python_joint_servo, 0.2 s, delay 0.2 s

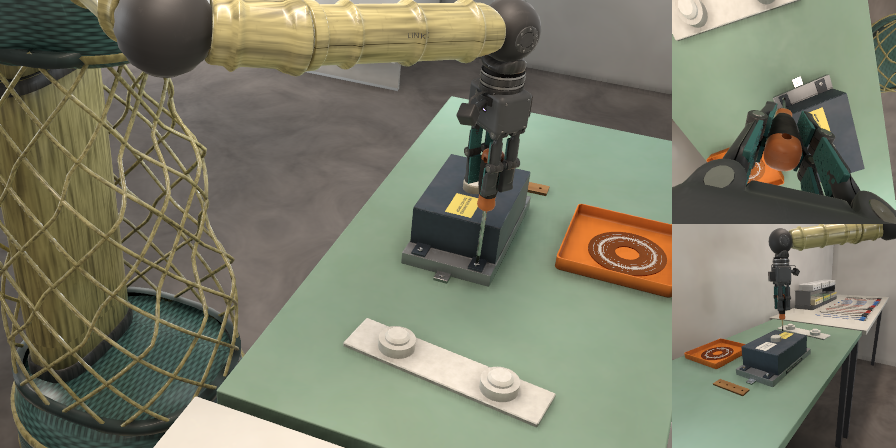R joints 84 36 86 87 -94 -82 1, 834 -152 1012, 0 0 -100, -77 64 0, 30. Torso joints 806. Camera 1088 -1362 1701, -32 78 -54, 92 40 3
arm.servo_j([1.475, 0.635, 1.501, 1.527, -1.645, -1.439, 0.018])
arm.gripper.move(0.030)
torso.move(0.806)

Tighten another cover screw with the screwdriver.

arm.servo_j([1.487, 0.637, 1.487, 1.531, -1.633, -1.433, -0.795])
arm.gripper.move(0.021)
torso.move(0.803)
